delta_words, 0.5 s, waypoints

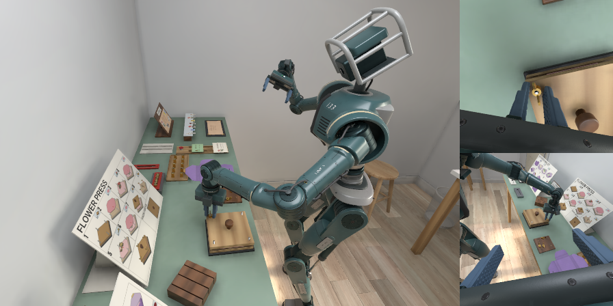R 232 322 1111, -31 47 -82, -91 -39 13, 110. L -44 694 699, 0 100 -1, 95 0 -30, 22. Base. Camera 754, 2 51 86, 100 -5 0

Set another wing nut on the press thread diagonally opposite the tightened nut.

R right 0 L right 14 up 29 away 22 ccw 7 open 5 B500500500
